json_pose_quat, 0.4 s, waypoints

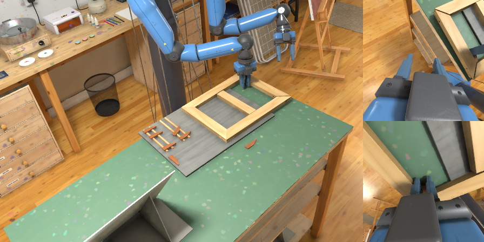R 366 138 26, 0 0 -100, -31 -95 0, 18. L 419 355 95, 50 -35 -79, -58 -82 0, 55. Base. Camera 1387 -829 1028, -66 38 -65, 58 81 -11
{"right": {"position": [0.366, 0.138, 0.026], "rotation": [0.001, 0.988, -0.155, 0.002], "gripper": 0.018}, "left": {"position": [0.419, 0.355, 0.095], "rotation": [0.098, 0.901, -0.287, 0.310], "gripper": 0.055}, "base": [0.000, 0.000, 0.000]}

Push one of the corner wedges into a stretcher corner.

{"right": {"position": [0.365, 0.138, 0.026], "rotation": [0.001, 0.988, -0.154, 0.002], "gripper": 0.021}}
